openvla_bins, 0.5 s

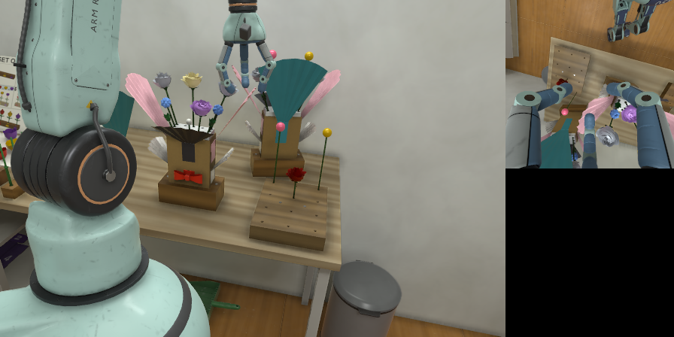R -15 -188 830, 3 92 39, -89 -15 43, 59, tips 0 -38 146, 32 19 147, -33 19 146. Base. Camera 570, 7 -88 -47

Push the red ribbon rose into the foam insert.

203 166 171 137 140 143 107 128 128 128 128 128 128 128 128 128 128 128 128
